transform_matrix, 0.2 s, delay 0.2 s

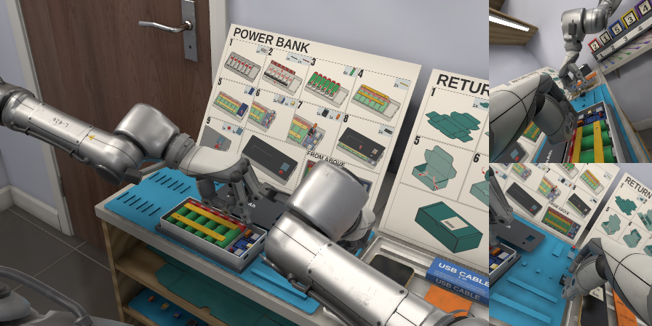R 628 -212 42, 3 13 -99, 100 2 3, 3, tips 17 37 122, 18 65 124, 7 46 80, -11 44 71. L 606 -58 57, 15 -47 -87, -27 83 -50, 0, tips 22 -47 87, 19 -51 134, 6 -47 80, -11 -43 72. Base. Camera 65 -489 604, 66 53 -53, 63 -78 0
right matrix: -0.019 0.999 0.027 0.628 0.992 0.016 0.125 -0.212 0.125 0.029 -0.992 0.042; gripper: 0.003; thumb: 0.017 0.037 0.122; index: 0.018 0.065 0.124; middle: 0.007 0.046 0.080; ring: -0.011 0.044 0.071
left matrix: -0.952 -0.265 0.152 0.606 -0.306 0.825 -0.474 -0.058 0.000 -0.498 -0.867 0.057; gripper: 0.000; thumb: 0.022 -0.047 0.087; index: 0.019 -0.051 0.134; middle: 0.006 -0.047 0.080; ring: -0.011 -0.043 0.072
base: 0.000 0.000 0.000

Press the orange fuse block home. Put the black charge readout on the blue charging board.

right matrix: -0.019 0.999 0.028 0.628 0.992 0.015 0.125 -0.210 0.124 0.030 -0.992 0.042; thumb: 0.017 0.036 0.122; middle: 0.006 0.047 0.080; ring: -0.011 0.043 0.071
left matrix: -0.952 -0.265 0.152 0.606 -0.306 0.825 -0.474 -0.056 0.000 -0.498 -0.867 0.057; index: 0.019 -0.052 0.134; ring: -0.011 -0.043 0.071
base: 0.000 0.000 0.001
